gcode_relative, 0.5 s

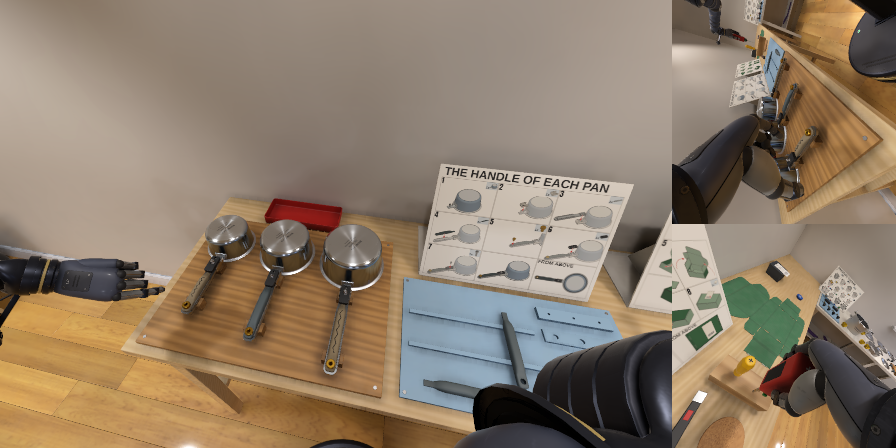R -123 -913 1043, 2 1 -100, -52 -85 -2, 36, tips 15 27 124, 21 77 125, 4 78 125, -13 74 122, -27 87 110. L 583 229 911, 44 -37 -82, 57 82 -7, 51, tips 15 -2 125, 15 -92 125, 6 -44 74, -10 -40 66, -22 -39 60. Base. Head -23 46. Camera 124 -32 1434, 64 -27 -72, -39 -92 0

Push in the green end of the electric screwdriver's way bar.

T1 G91 G1 X-23.4 Y-7.4 Z-13.1 A-0.3 B0.0 C-1.8 S20.8
T2 G91 G1 X0.0 Y0.0 Z0.0 A0.0 B0.0 C0.0 S51.3
